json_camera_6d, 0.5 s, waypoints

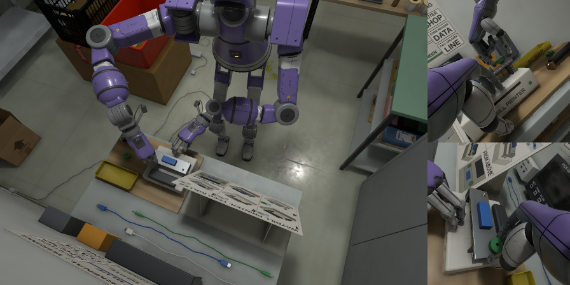R -244 57 1086, 5 45 89, 56 73 -39, 18, tips 15 24 124, 15 71 126, 7 43 69, -11 42 60. L -135 26 1156, -31 73 61, 62 -33 71, 60, tips 15 -9 124, 24 -85 126, 6 -84 126, -10 -40 66. Base. Camera 1086, -6 -45 -89
{"right": {"position": [-0.244, 0.057, 1.086], "rotation": [0.828, -0.518, 0.214, 0.559, 0.730, -0.393], "gripper": 0.018, "thumb": [0.015, 0.024, 0.124], "index": [0.015, 0.071, 0.126], "middle": [0.007, 0.043, 0.069], "ring": [-0.011, 0.042, 0.060]}, "left": {"position": [-0.135, 0.026, 1.156], "rotation": [-0.724, -0.595, 0.350, 0.618, -0.334, 0.711], "gripper": 0.060, "thumb": [0.015, -0.009, 0.124], "index": [0.024, -0.085, 0.126], "middle": [0.006, -0.084, 0.126], "ring": [-0.010, -0.040, 0.066]}, "base": [0.000, 0.000, 0.000]}

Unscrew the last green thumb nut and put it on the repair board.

{"right": {"position": [-0.244, 0.057, 1.086], "rotation": [0.988, 0.105, -0.115, -0.145, 0.890, -0.433], "gripper": 0.018, "thumb": [0.016, 0.024, 0.124], "index": [0.015, 0.071, 0.125], "middle": [0.006, 0.043, 0.074], "ring": [-0.010, 0.040, 0.066]}, "left": {"position": [-0.133, 0.030, 1.162], "rotation": [-0.726, -0.593, 0.348, 0.623, -0.354, 0.697], "gripper": 0.046, "thumb": [0.015, -0.009, 0.124], "index": [0.024, -0.084, 0.126], "middle": [0.005, -0.076, 0.124], "ring": [-0.010, -0.041, 0.066]}, "base": [-0.001, -0.001, -0.001]}
